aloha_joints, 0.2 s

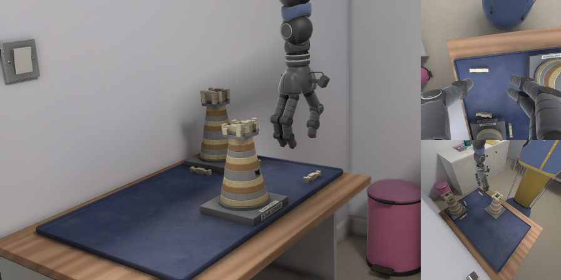R joints 108 48 -122 126 -69 0 86, 598 -268 138, -1 0 -100, 21 98 -1, 73, tips 0 -49 177, 15 47 178, -15 47 179. Torso joints 704. Base. Camera -23 945 515, 58 -77 -27, -81 -58 -7
[1.889, 0.843, -2.123, 2.198, -1.207, -0.006, 1.506, 0.48, 0.000, -0.049, 0.177, 0.015, 0.047, 0.178, -0.015, 0.047, 0.179, 0.704, 0.000, 0.000, 0.000]

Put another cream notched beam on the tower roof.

[1.846, 0.887, -2.164, 2.178, -1.165, -0.070, 1.498, 0.49, 0.000, -0.048, 0.177, 0.015, 0.048, 0.178, -0.015, 0.047, 0.179, 0.704, 0.000, 0.000, 0.000]
